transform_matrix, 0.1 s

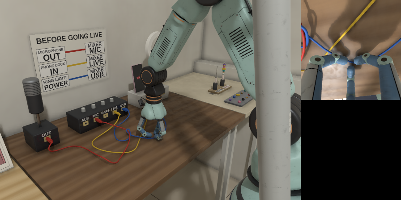R 377 13 7, -1 0 -100, -67 -74 1, 16, tips 0 -16 133, 14 8 133, -14 8 133. Base. Camera -166 620 493, 63 -68 -38, -73 -68 0
matrix: 0.738 -0.675 -0.010 0.377 -0.675 -0.738 -0.003 0.013 -0.006 0.009 -1.000 0.007; gripper: 0.016; thumb: 0.000 -0.016 0.133; index: 0.014 0.008 0.133; middle: -0.014 0.008 0.133
base: 0.000 0.000 0.000

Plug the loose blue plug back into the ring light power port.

matrix: 0.767 -0.642 -0.010 0.375 -0.642 -0.767 -0.003 0.016 -0.006 0.009 -1.000 0.003; thumb: 0.000 -0.016 0.132; index: 0.014 0.009 0.133
